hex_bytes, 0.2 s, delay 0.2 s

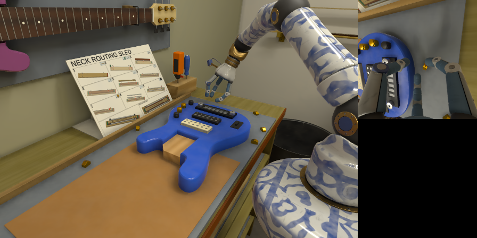R 157 378 973, -43 90 -9, 82 44 37, 38, tips 0 -27 147, 24 13 147, -23 14 147. Base. Camera 459, 1 45 89, 100 -3 0

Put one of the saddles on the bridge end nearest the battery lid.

806829838802808833BA7800800800800800800800800800800800800
